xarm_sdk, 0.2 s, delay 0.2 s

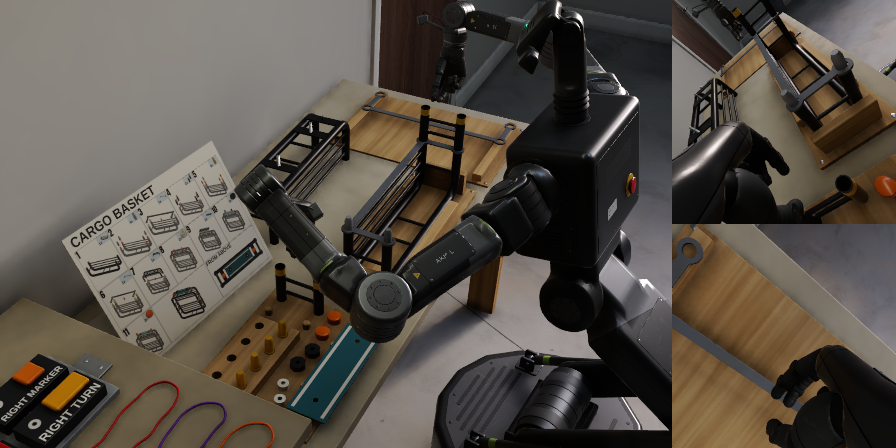R 575 -428 102, -9 77 -63, 7 -62 -78, 19, tips 15 30 124, 24 64 126, 6 64 125, -10 41 66, -21 39 59. L 448 379 157, 0 -1 -100, -11 99 -1, 16, tips 15 -26 124, 15 -69 125, 6 -44 74, -10 -41 66, -22 -39 59. Base. Camera -332 1403 1180, 45 -66 -60, -83 -56 0
right.set_servo_cartesian([575.2, -427.5, 102.3, -128.9, 0.0, 6.6])
right.set_gripper_position(170)
right.move_thumb(14.7, 30.0, 124.0)
right.move_index(23.9, 64.4, 125.9)
right.move_middle(5.9, 64.0, 124.9)
right.move_ring(-9.7, 40.7, 66.1)
right.move_little(-21.1, 39.4, 59.3)
left.set_servo_cartesian([447.8, 379.3, 157.0, -179.7, -0.2, -173.4])
left.set_gripper_position(141)
left.move_thumb(14.9, -25.5, 123.7)
left.move_index(15.1, -69.0, 125.3)
left.move_middle(5.8, -44.0, 73.8)
left.move_ring(-9.7, -40.5, 65.7)
left.move_little(-21.6, -39.2, 59.1)
base.move(0.0, 0.0, 0.0)

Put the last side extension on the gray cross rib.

right.set_servo_cartesian([575.4, -427.7, 102.1, -128.9, 0.0, 6.6])
right.set_gripper_position(168)
right.move_thumb(14.8, 30.5, 124.0)
right.move_index(24.0, 64.3, 125.9)
right.move_ring(-9.8, 40.7, 66.2)
right.move_little(-21.7, 39.5, 58.6)
left.set_servo_cartesian([448.3, 386.5, 114.5, -179.9, -0.1, -173.4])
left.set_gripper_position(142)
left.move_thumb(14.8, -25.6, 123.7)
left.move_index(15.5, -68.6, 125.3)
left.move_middle(5.7, -43.9, 73.8)
left.move_ring(-9.7, -40.5, 65.4)
left.move_little(-21.4, -38.6, 59.1)
base.move(-0.1, 0.1, 0.0)
